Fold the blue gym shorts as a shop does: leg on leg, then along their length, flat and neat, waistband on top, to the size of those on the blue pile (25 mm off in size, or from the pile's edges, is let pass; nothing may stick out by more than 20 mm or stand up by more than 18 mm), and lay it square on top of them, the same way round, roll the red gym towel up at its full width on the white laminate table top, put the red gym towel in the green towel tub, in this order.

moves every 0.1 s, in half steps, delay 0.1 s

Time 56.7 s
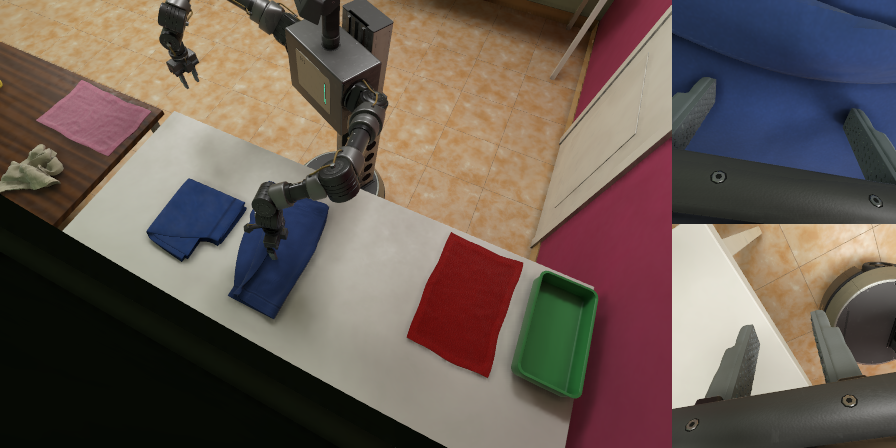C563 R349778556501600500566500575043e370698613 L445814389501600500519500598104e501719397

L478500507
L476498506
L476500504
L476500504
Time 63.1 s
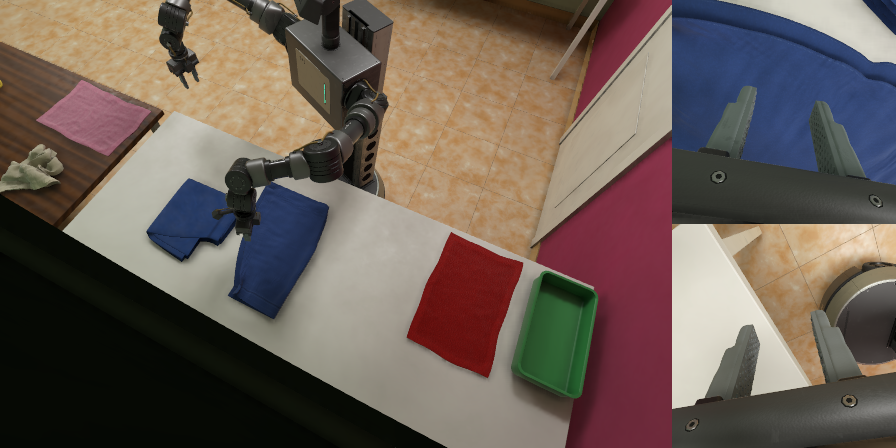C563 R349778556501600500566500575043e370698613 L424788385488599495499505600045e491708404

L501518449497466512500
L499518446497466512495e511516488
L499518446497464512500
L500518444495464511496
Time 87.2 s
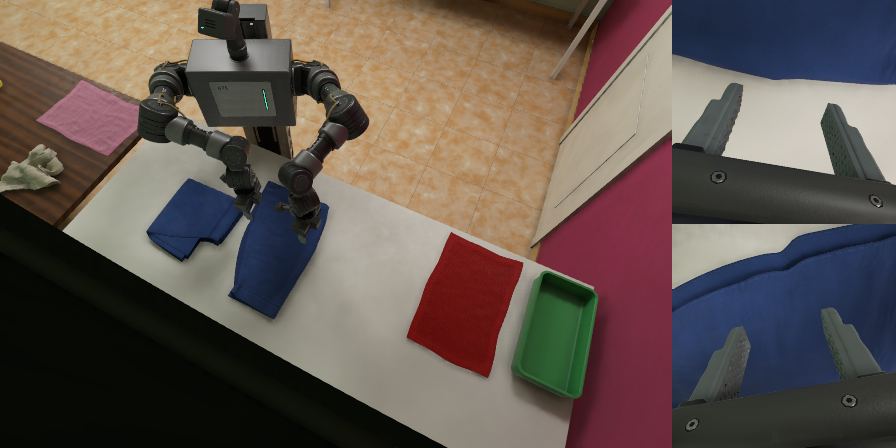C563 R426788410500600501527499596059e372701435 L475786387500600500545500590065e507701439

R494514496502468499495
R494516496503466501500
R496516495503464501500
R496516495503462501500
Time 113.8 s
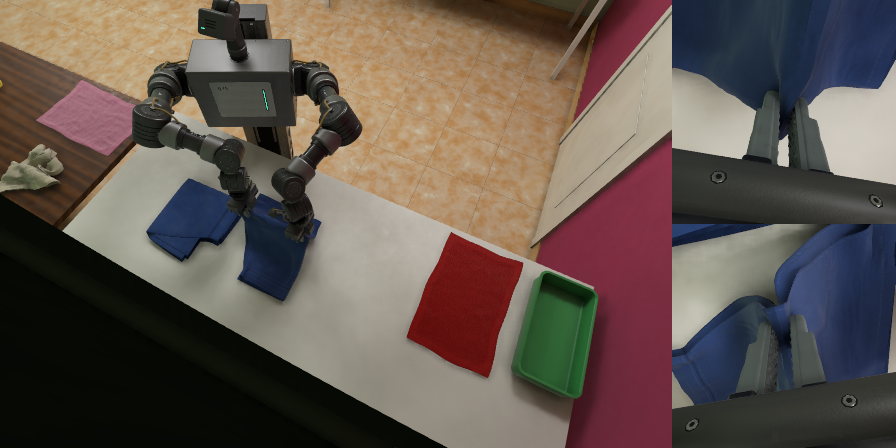C563 R422787409500600500545500589012e367701435 L470787385500600500545500589009e502703437

R499454503e499468515 L499452503
R498454501e499470515 L498454501
R497456499 L497458499e486466514
R498456501 L498456501e483460517
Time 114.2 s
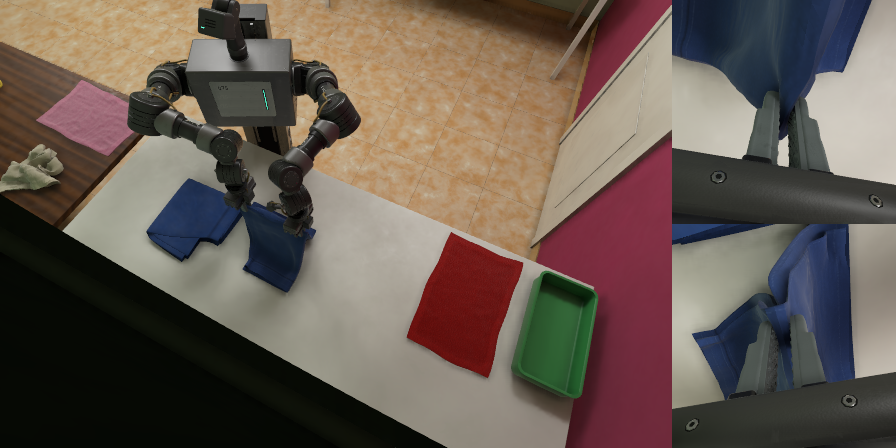C563 R421778409500600500545500589012e367694438 L469778385500600500545500589009e500697439

R499454503e504466520 L499454503e483464517
R499454503e506460526 L499454503
R499454503e506462526 L501454502
R498456501 L500456500
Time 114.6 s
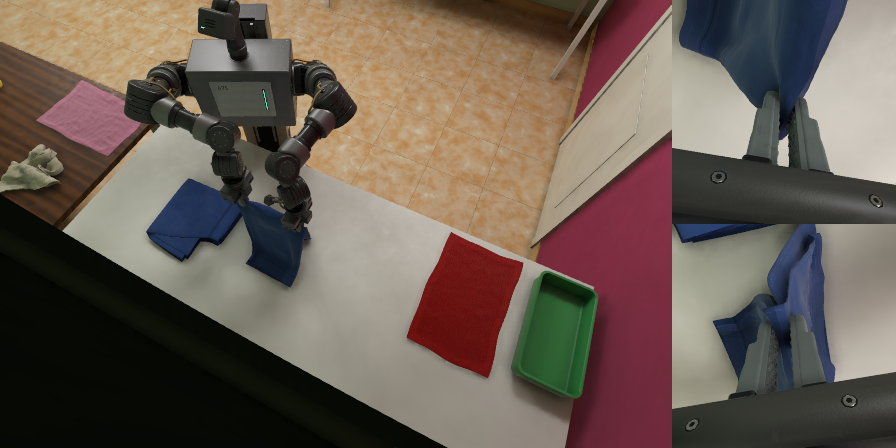C563 R421769409500600500545500589012e367687442 L469769385500600500545500589009e497690442

R498456501 L498456501
R498456501 L498454501e477468518
R497454503 L499454503e476466520
R499454503 L499454503
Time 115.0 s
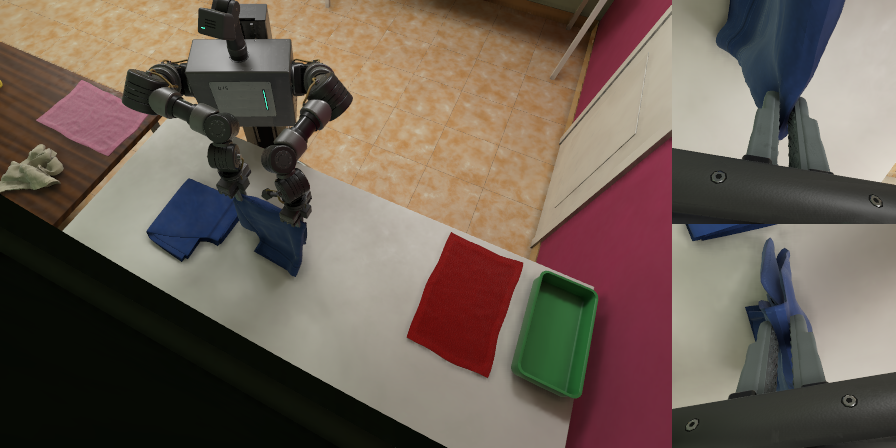C563 R421760409500600500545500589012e368682446 L469760385500600500545500589009e493685445

R498456501 L499454503
R496458500e508472525 L499458503
R491462499500498500500e505466530 L495462504500498500500
R489462500500496500500 L493462505500496500500e476476516
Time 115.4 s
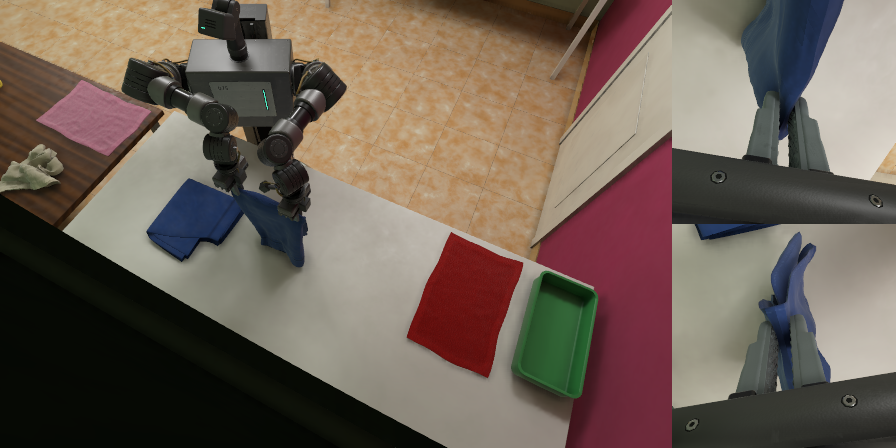C563 R420752409500600500545500589012e369679449 L469753386500600500545500589009e490681447

R490462502 L491462505e473476519
R490462502500498500500 L491462505500498500500e476480516
R489466498498494501500 L494466507500494500500
R480478488497486503500 L492476514500486500500
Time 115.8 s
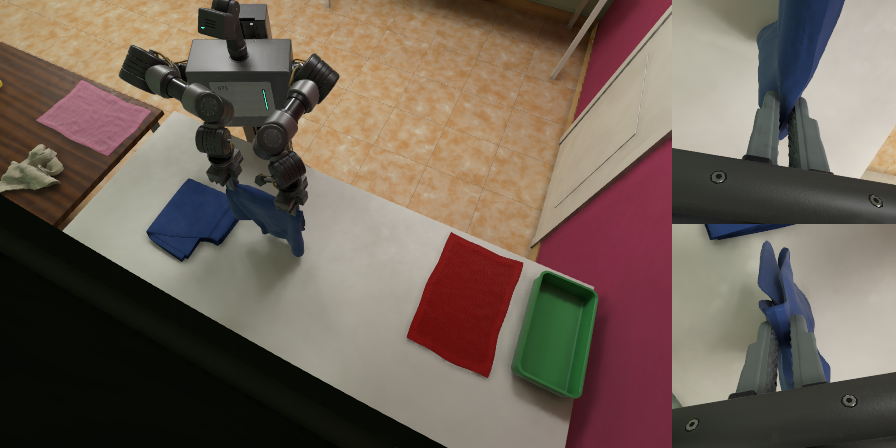C563 R418744409501600500542500591012e370673455 L467744387500600500542500591009e484676451

R471490479496476506500 L489490521500476500500e507486512
R466498474496472506500 L486498525500470500500e512486515
R467498470493470505500 L484498525500470500500e513490510
R469498469493470505500 L482498526500470500500
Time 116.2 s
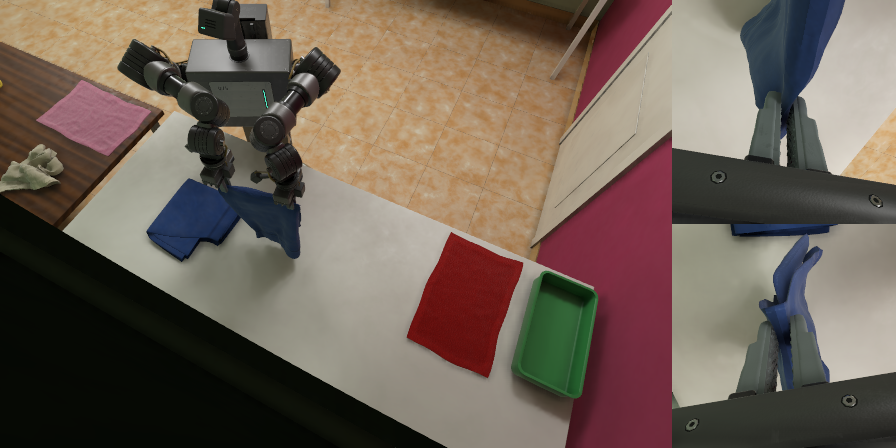C563 R412743404498600496524504597012e370671457 L464743391500600500524500597007e486674453

R469498471493470505500 L480498525500470500500
R472500472493470503500 L480498525500470500500
R473500470493470503500 L478498526500470500500e507488512
R473498470493470503500 L477496528500470500500
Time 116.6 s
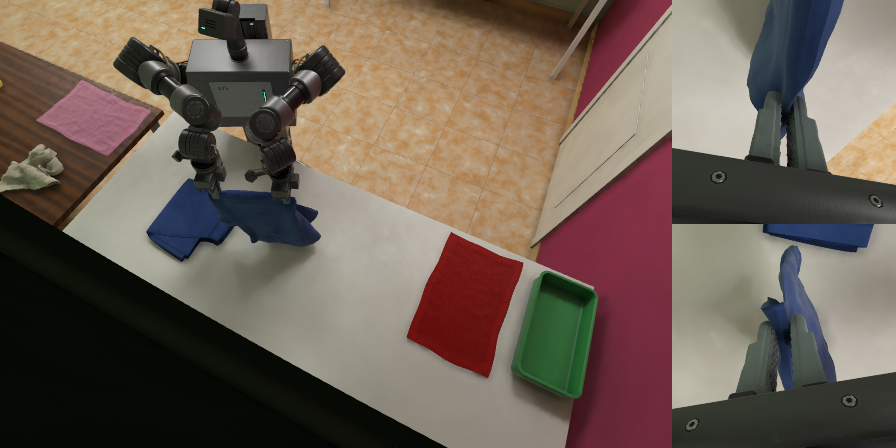C563 R406743398496600491503509600012e367670457 L460743396500600500503500600007e489673455

R475496469493470503500 L474496527500470500500
R478498472493470503500 L472498528500470500500e505494507
R480500471492472501500e479504491 L471498526501470502500e500490511
R482498470492472501500e473510485 L470498527501470502500
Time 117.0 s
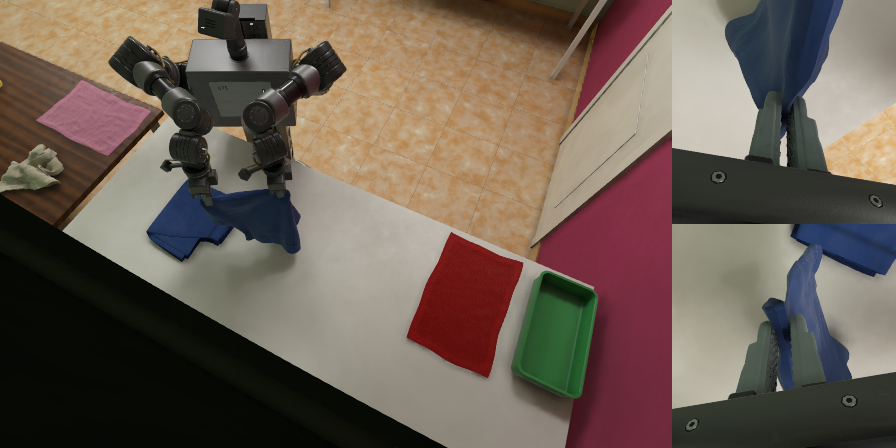C563 R402743392497599485482514597012e364670456 L455743402500600500482500598007e490671457

R482498470492470501500e472512483 L468498528500470500500
R482500470490468502500e473508487 L463498527500468500500e493494505
R483502468489466500500 L460500530500464500500e488492509
R486500469491466499500 L457500532500462500500e488494507
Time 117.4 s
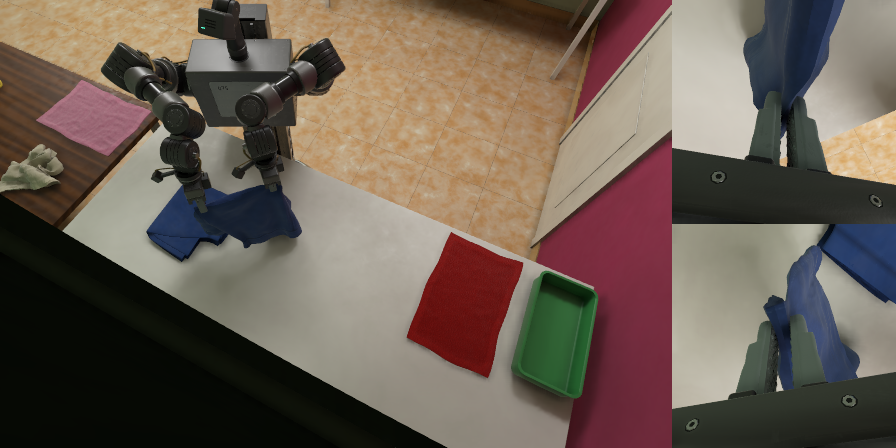C563 R398743385501598479460520590012e359672453 L447743407500600500460500591007e488670458

R487500471491464499500e470508488 L454498531500464500500e485494506
R489500472490464497500e466512483 L453500529501464502500e481492505
R491502471490464497500e464514484 L451500528501464502500
R492502473490464497500 L448502527501462502500
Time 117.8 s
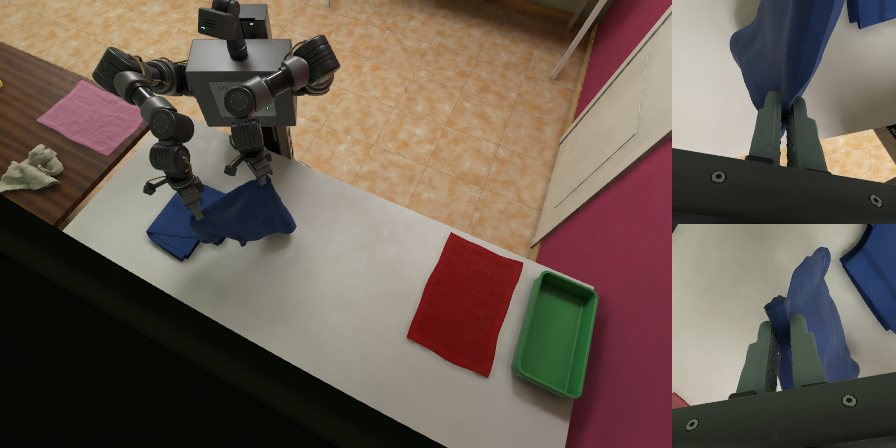C563 R396743379508596474439525575011e352674451 L438743413500600500438500578007e485669459

R494502474490466497500 L447500525500462500500
R498500477492466497500 L447500523500462500500e463500499
R498500477492464495500 L444500522500462500500e460496507
R496500480492464495500e466520483 L441500521500464500500e458498503
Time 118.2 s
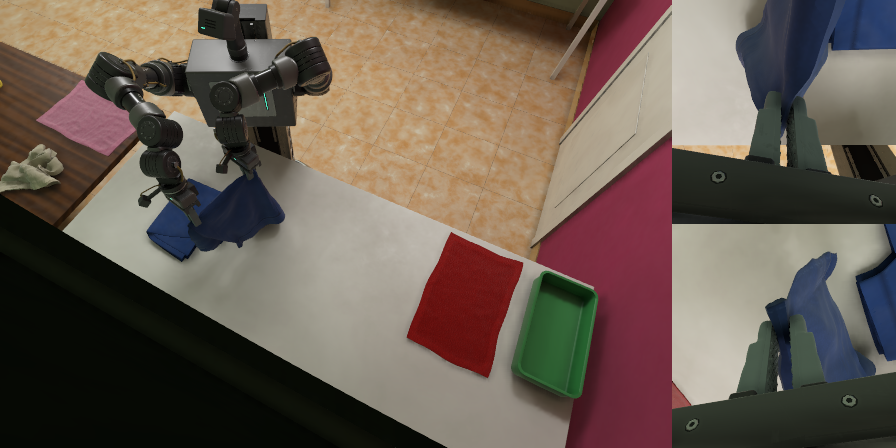C563 R395744374517594472423531556011e347676449 L427744418500600500419500559007e478669458

R497502482493466494500 L444500517500466500500e461504498
R500500489496478495500 L465500509500478500500
hold
R504498500 L501498502501498502500
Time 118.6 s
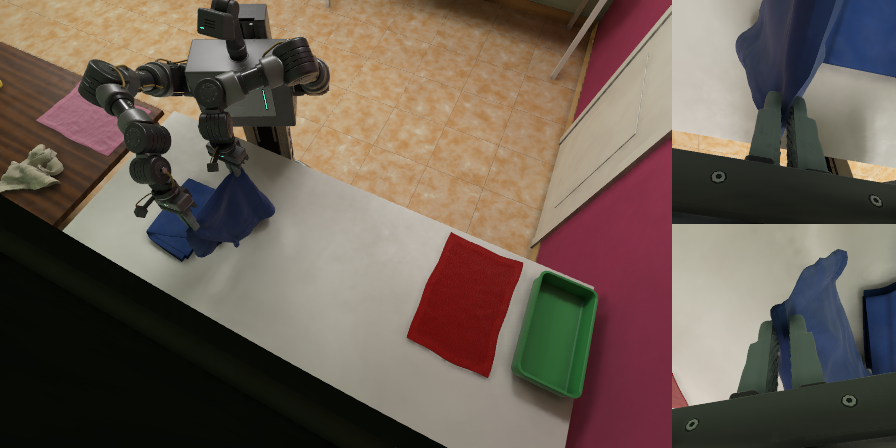C563 R394744371525593472416535542011e343679447 L419744420501600500411501545007e472669458

hold
hold
hold
hold
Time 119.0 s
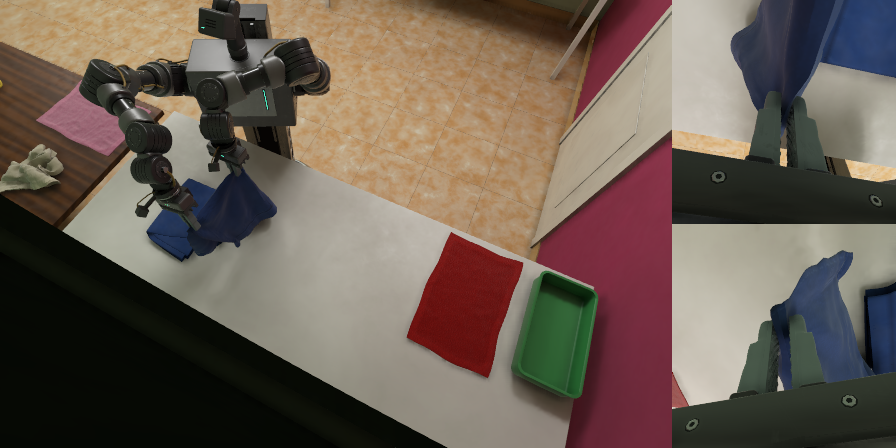C563 R395744371525593472416535542011e343679447 L419744420500600500411500545007e472670458

hold
R501498502
hold
hold
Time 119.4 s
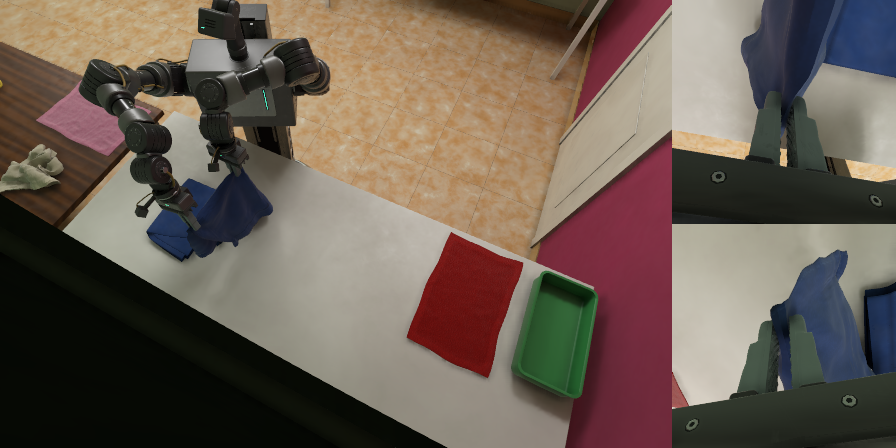C563 R395744372525593472416535542011e343679447 L419744420500600500411500545007e472670458

hold
hold
hold
hold
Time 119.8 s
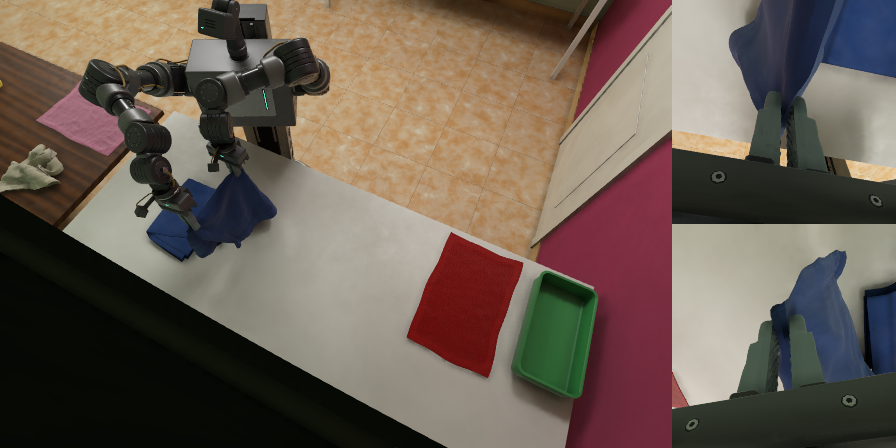C563 R395744372525593472416535542011e343679447 L419744420500600500411500545007e472670458

hold
hold
hold
hold
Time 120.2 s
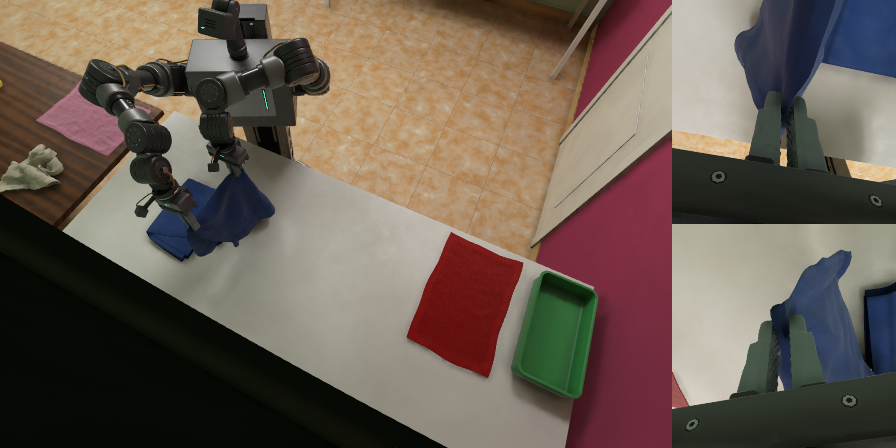C563 R395744372525593472416535542011e343679447 L419744420500600500411500545007e472670458

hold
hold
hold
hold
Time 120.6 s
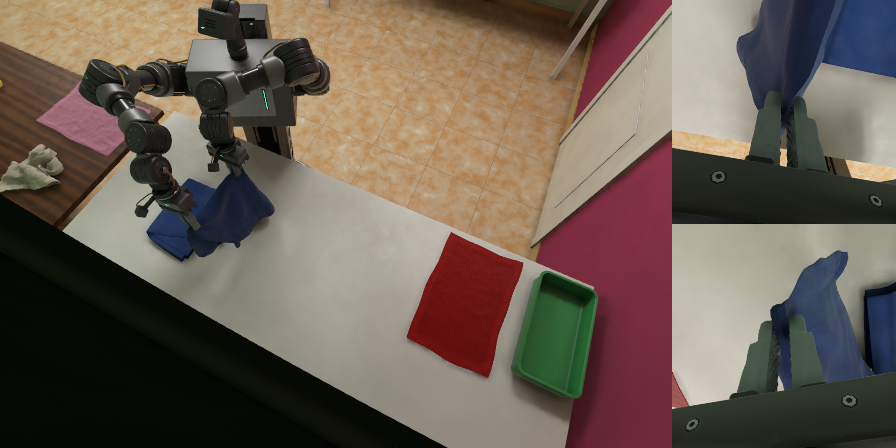C563 R395744372525593472416535542011e343679447 L419744420500600500411500545007e472670458

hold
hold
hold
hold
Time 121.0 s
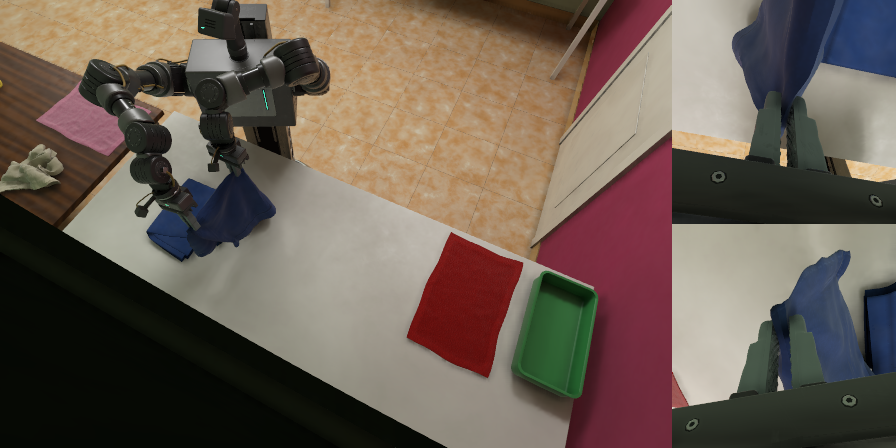C563 R395744372525593472416535542011e343679447 L419744420500600500411500545007e472670458

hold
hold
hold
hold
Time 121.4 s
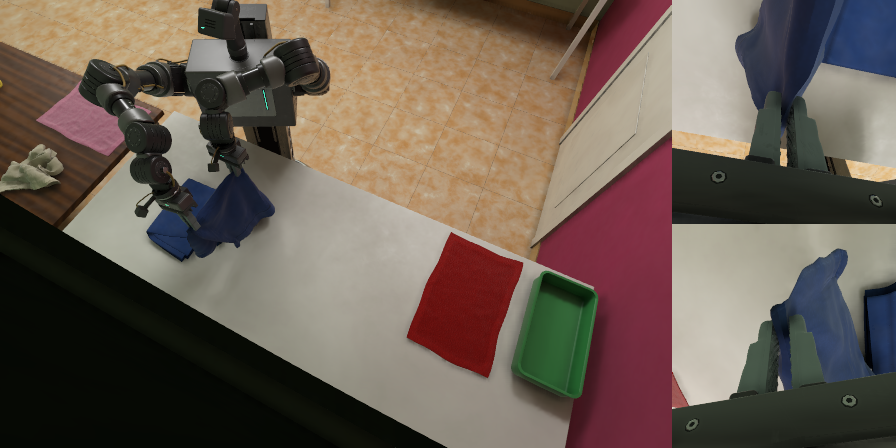C563 R395744372525593472416535542011e343679447 L419744420500600500411500545007e472670458

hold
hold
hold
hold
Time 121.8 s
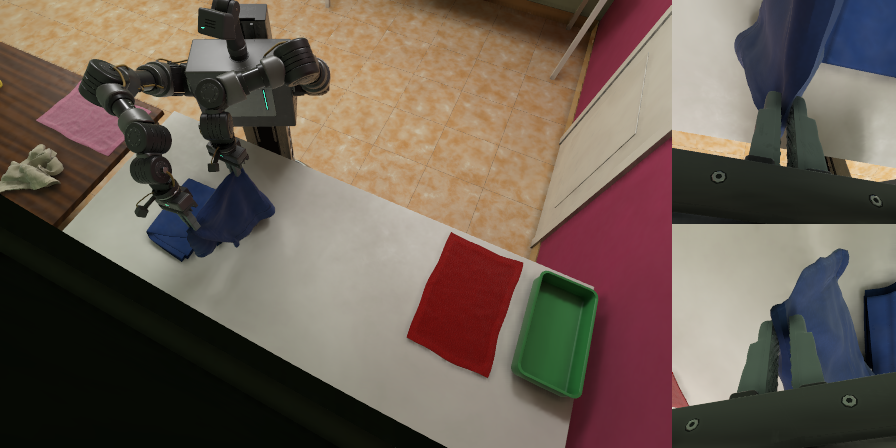C563 R395744372525593472416535542011e343679447 L419744420500600500411500545007e472670458

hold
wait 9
L501498502
L501498504
L504498505
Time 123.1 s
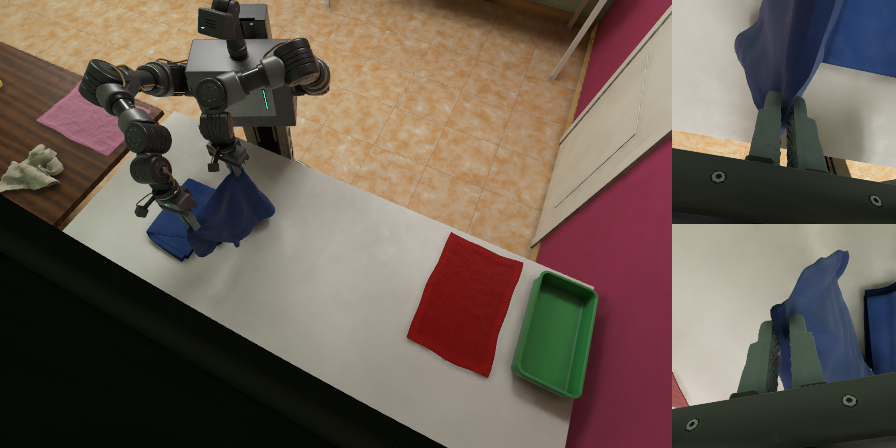C563 R395744372525593472416535542011e343679447 L419744420500600500411500545007e472670458

L504498505
L502498506
L503498507
hold
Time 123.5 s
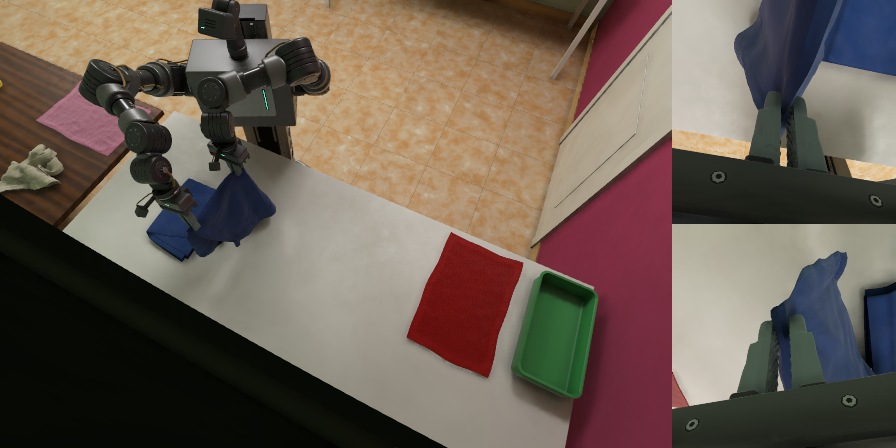C563 R395744372525593472416535542011e343679447 L420744421500600500411500545007e473669458

L502500506
L502500506
L503500507
L503498507
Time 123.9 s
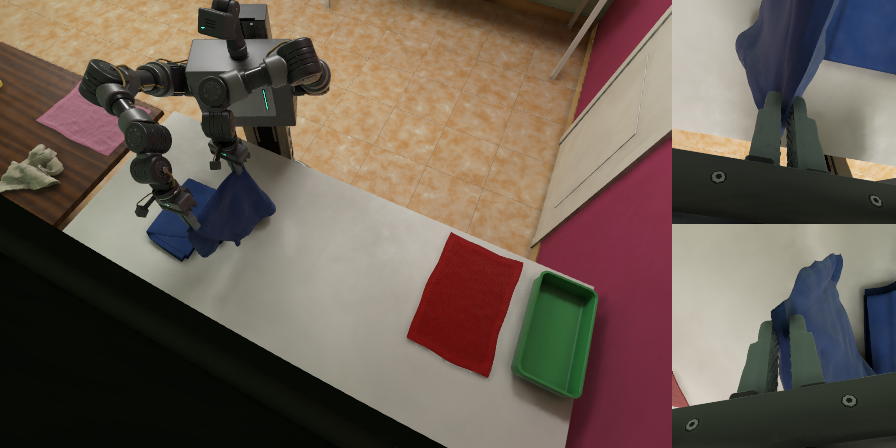C563 R395744372525593473416535542011e343679447 L420744422500600500411500545007e474669458

L503498507
L503498507
L503500507
L505500507
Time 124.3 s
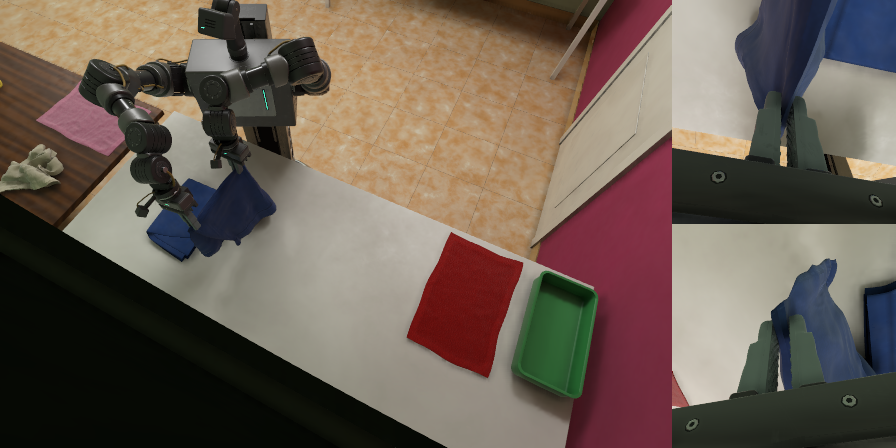C563 R395744372525593473416535542011e343679447 L420744423500600500411500545007e475669458

L505500507
L503498507
L504498509
hold
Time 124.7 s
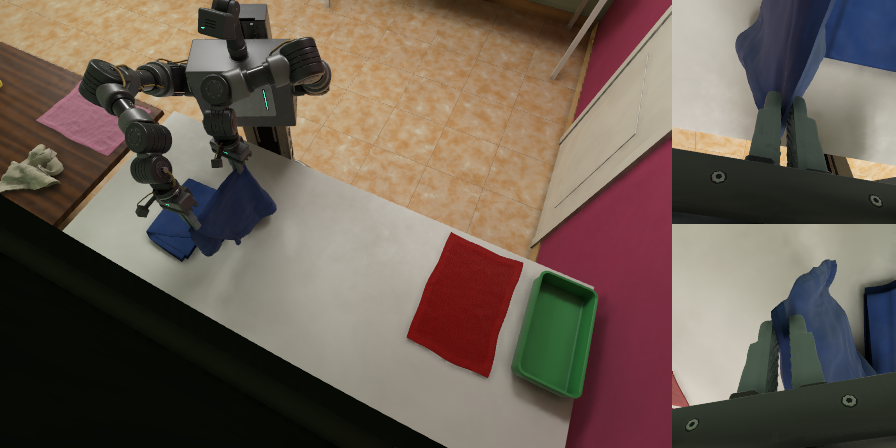C563 R395744372525593473416535542011e343679447 L421744423500600499411500545007e476669458

hold
hold
hold
hold
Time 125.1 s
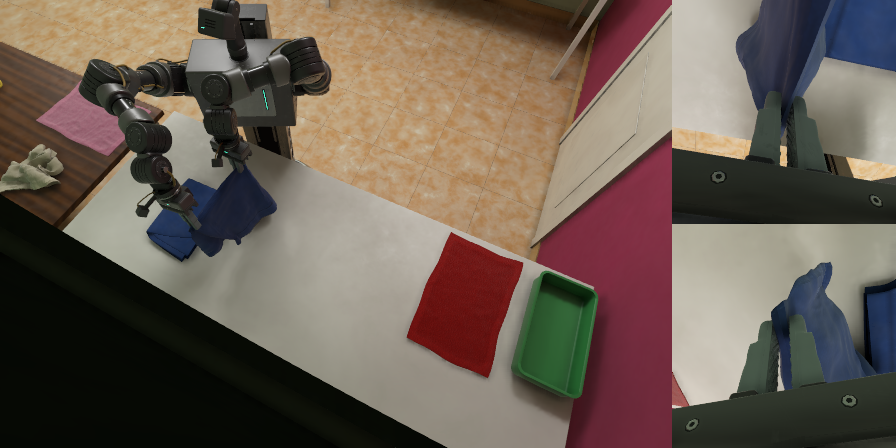C563 R395744372525593473416535542011e343679447 L421744424499600499411500545007e476669458

hold
L502500506
hold
hold
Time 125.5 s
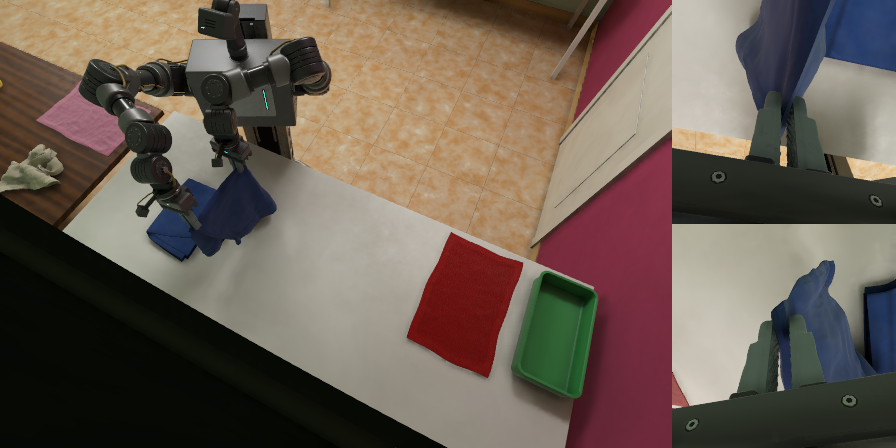C563 R395744372525593473416535542011e343679447 L421744424499600499411500545007e476669458

hold
hold
hold
hold
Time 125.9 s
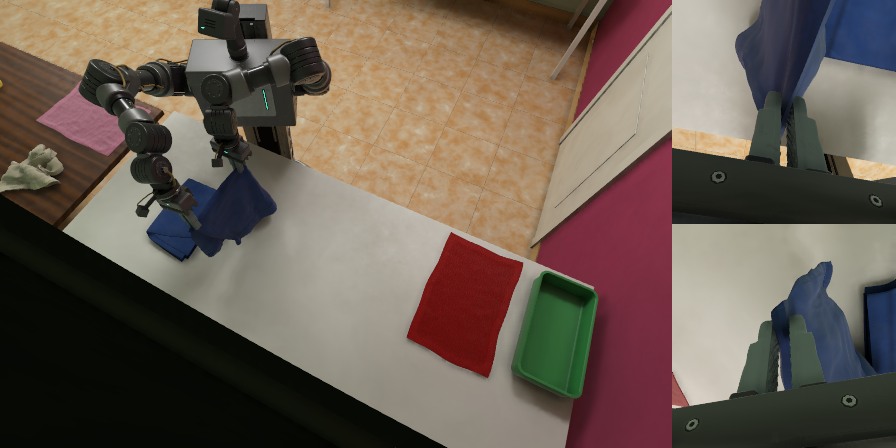C563 R395744372525593473416535542011e343679447 L421744424499600499411500545007e476669458

hold
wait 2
R497492499499502503500 L502492499
R498486501499504503500 L500484494502502499500
R501482502499504503500 L498480490
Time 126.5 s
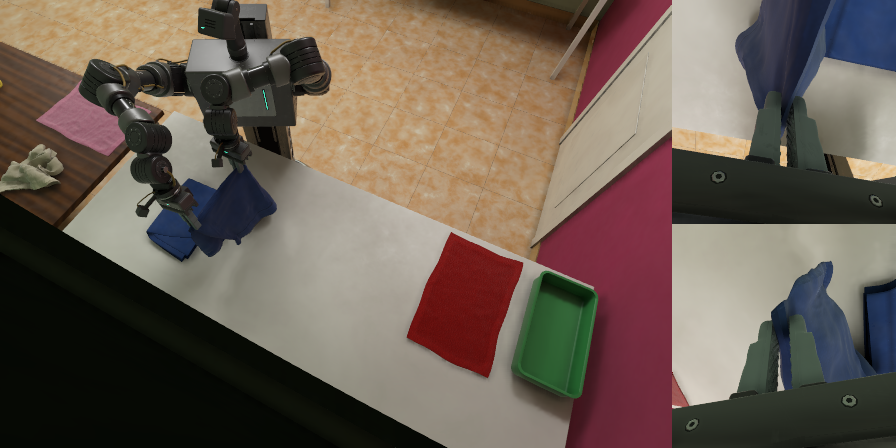C563 R395743372524593473416534542011e344678447 L421743423500600500411500545007e475669459

R500482506501504502500 L499480487500504500500
R497478508503508503500 L506478489499508498500
R493474509503514503500 L513476490499514498500
R493472509503516503500 L519472493500516500500
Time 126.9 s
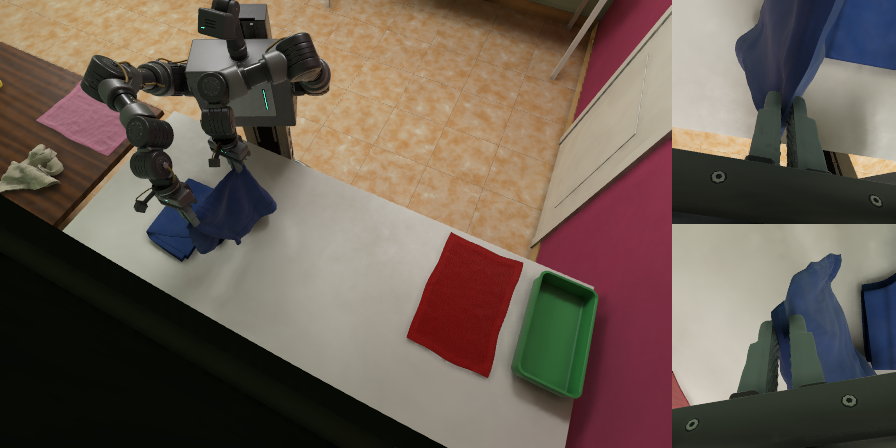C563 R395740373522594473417533545011e345677449 L421740421500600500412500548007e473667460

R491472510504516505500 L519470493500518500500
R490472508506516504500 L519470493500516500500
R491472510505516502500 L516472492500516500500
R491472510505516502500 L517472489500518500500
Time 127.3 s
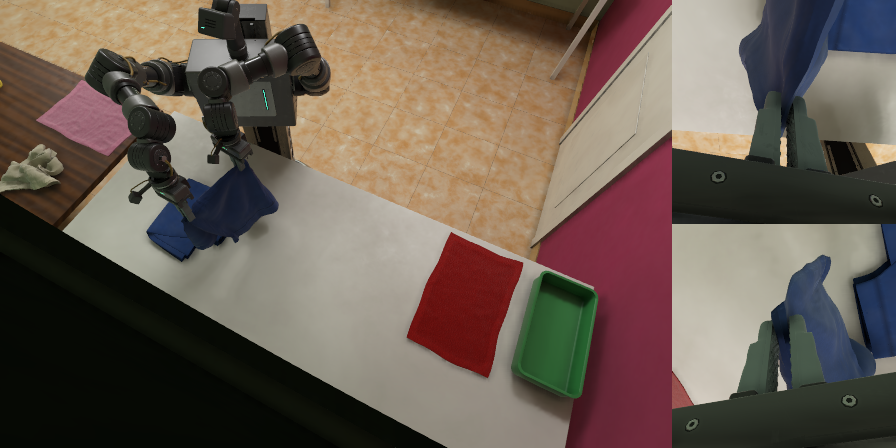C563 R393734375517595474422529555011e350674451 L425734419500600500419500558007e473664464

R492474512505518502500 L517472489500518500500
R489482517506522504500 L519480488500522500500
R486490520508526503500 L522490485498526501500
R487496522510528505500 L523496482498528501500
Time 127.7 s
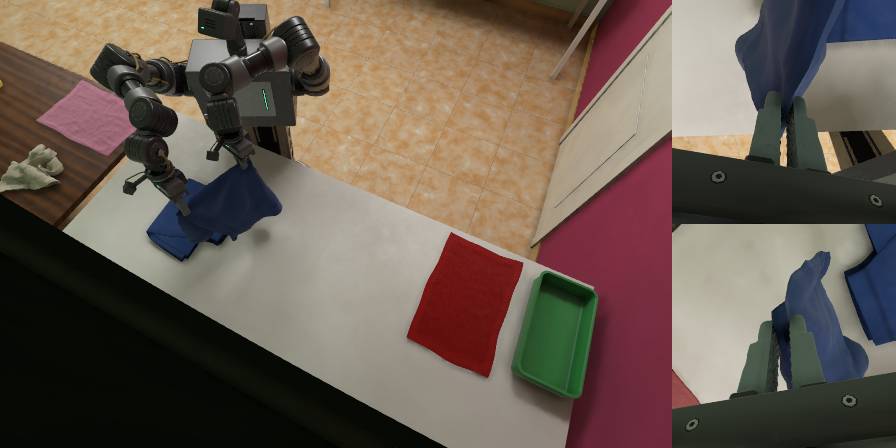C563 R391729378511596476431525568011e354671454 L429729416500600500429500570007e472662468

R487498522510528505500 L523496482500528500500
R488498524510528503500 L521496481500530500500
R489496526510528503500 L519496482500530500500
R491496527510528503500 L516496481500528500500
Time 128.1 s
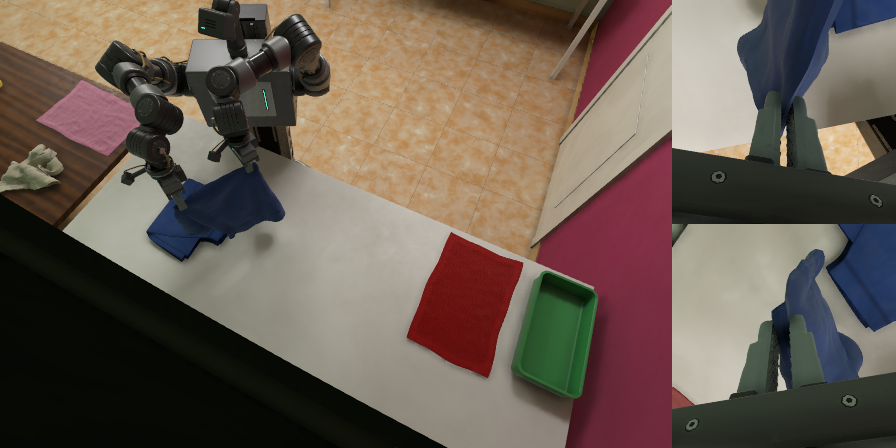C563 R389729382505598480444519581011e357671454 L433729413500600500443500582007e473661468

R493496526510528503500 L516494481500528500500
R494496528511528500500e511492513 L517494476498530501500
R494496528511528500500e510488515 L517496476498530501500
R494496530511528500500e510492513 L513496478499528498500
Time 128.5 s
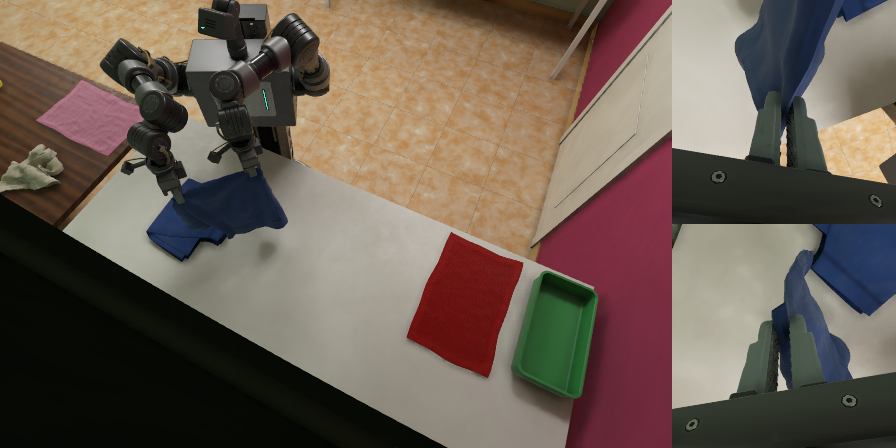C563 R387728388500599487463512592011e361669457 L437728408500600500463500593007e471661468

R494496530510528498500e508492510 L513496478499528498500
R496498529510528498500e504492511 L510496477500530500500
R498496529510528498500e503490514 L510496475500530500500
R501496530510528498500e501490513 L508494476500528500500
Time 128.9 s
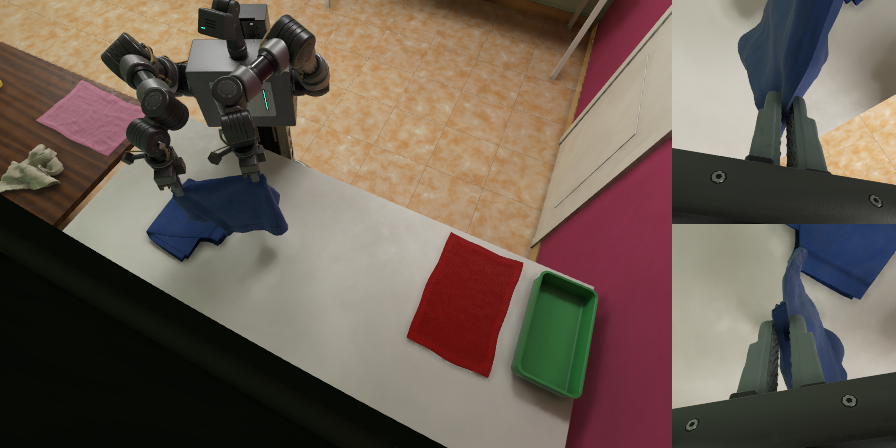C563 R386727394499600495483505598011e362667459 L439727403500600500483500599007e468662468

R503496529510528498500e500494511 L507494478498526501500
R501498519506518498500 L503496486498518501500
R501498508
hold
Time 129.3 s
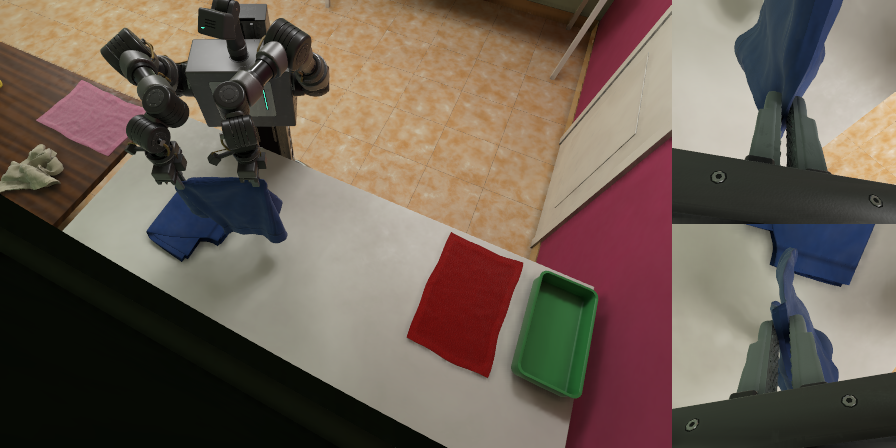C563 R386727398500600500498500600011e362666460 L440727399500600500498500600007e466663467

hold
hold
hold
L501498502
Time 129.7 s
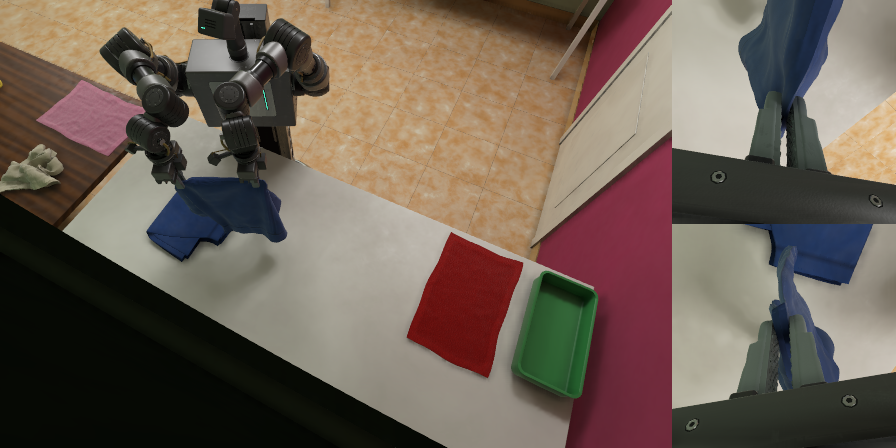C563 R386727398500600500498500600011e361666460 L440727399500600500498500600007e466663467

hold
L501498502
hold
hold
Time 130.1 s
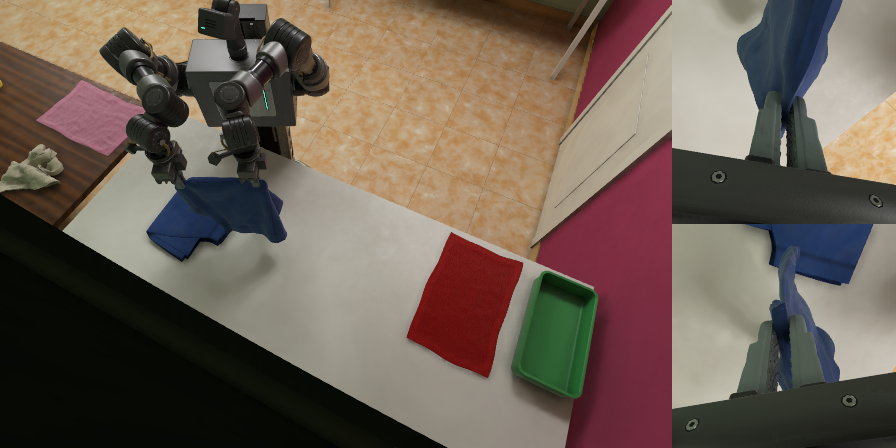C563 R386727398500600500498500600011e361666460 L441727399500600500498500600007e467663467

hold
hold
hold
hold
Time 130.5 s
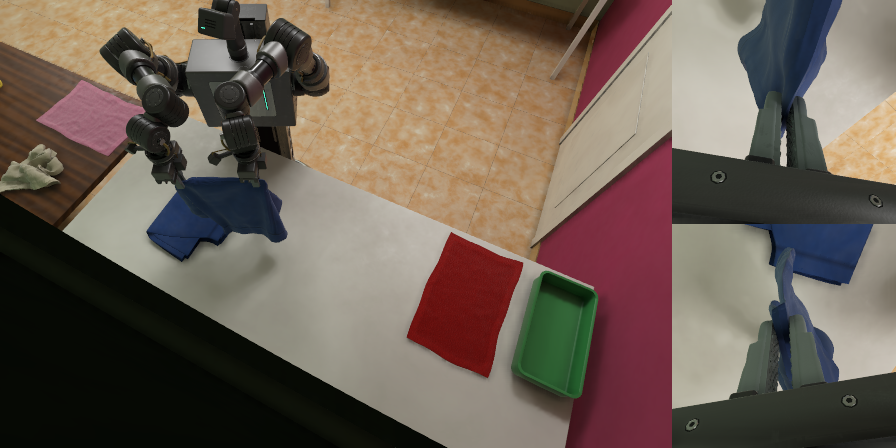C563 R386727398500600500498500600011e361666460 L441727399500600500498500600007e467663467

hold
hold
hold
hold
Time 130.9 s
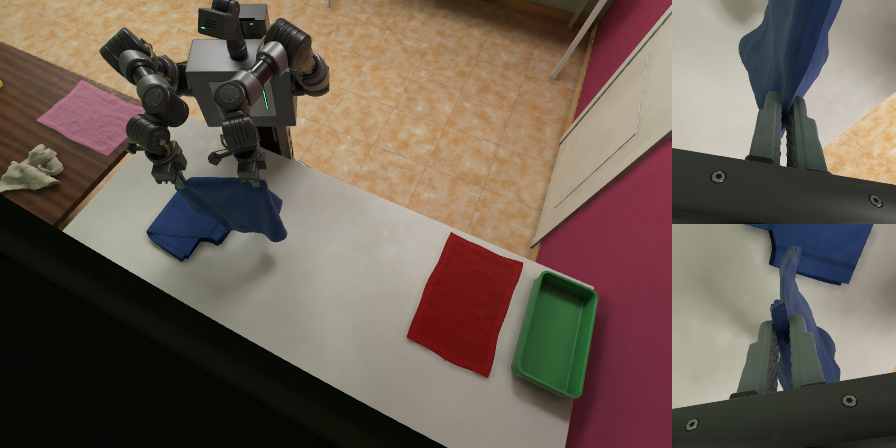C563 R386727398500600500498500600011e361666460 L441727399500600500498500600007e467663467

hold
L501496502
R500492500e502494499 L501490502e498498494
R500484500e502486499 L500482500e498488494
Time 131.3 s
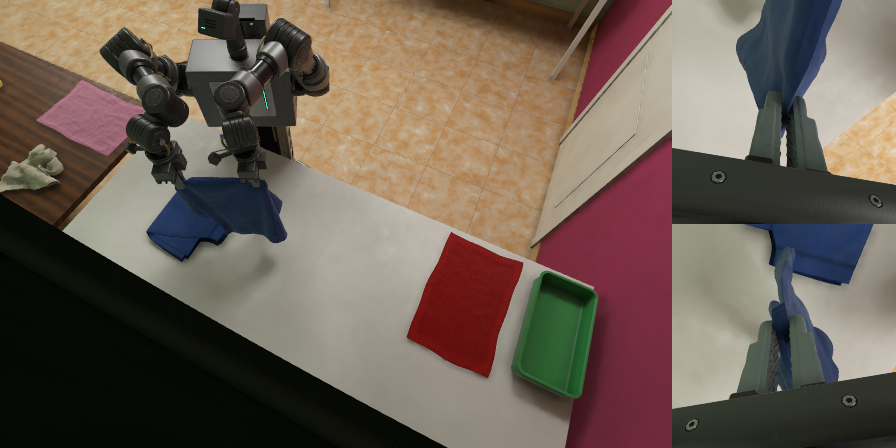C563 R386727398500600500498500600011e361666460 L441727399500600500498500600007e466663467

R501474502e502474499 L498474501e499476496
R501466502e500466500 L501466502e499466498
R501458502e502460499 L501458502e500460500
R499450503e507456502 L500450500e496456501
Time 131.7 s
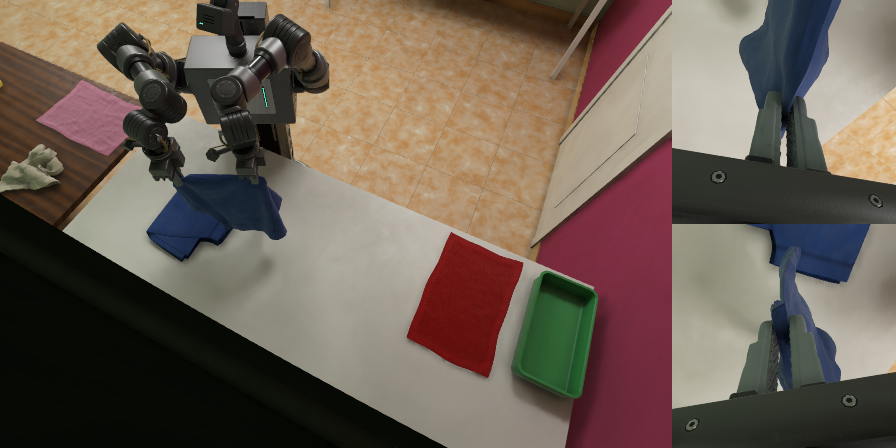C563 R386721398500600500498500600011e362660460 L441721399500600500498500600007e466657466

R500446500e510454505 L498446501e493454505
R500448500e510454505 L499448503e494456502
R501454502e504456500 L501452502e498456501
R501458502e499458498 L500456500e500458500
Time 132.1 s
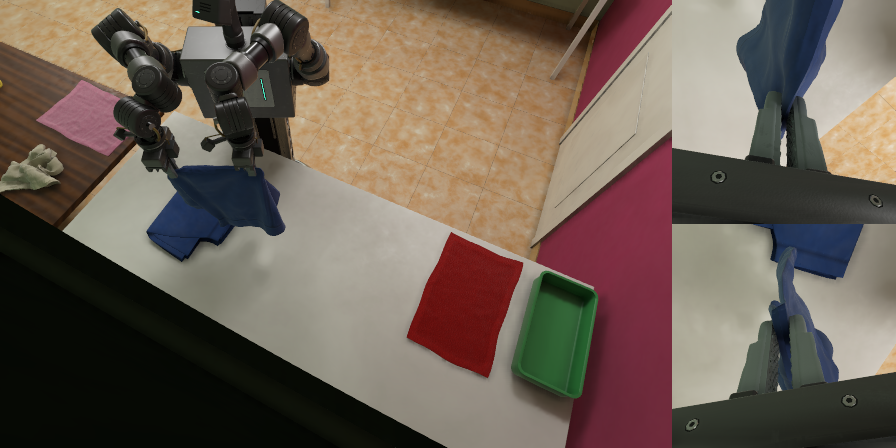C563 R386710398500600500498500600011e363650461 L441710400500600500498500600007e465648467

R500458500e500458500 L500456500e500456500
R498458501e500456500 L500458500e502456499
R498456501e500456500 L501456502e500456500
R501456502e500456500 L501456502e500456500
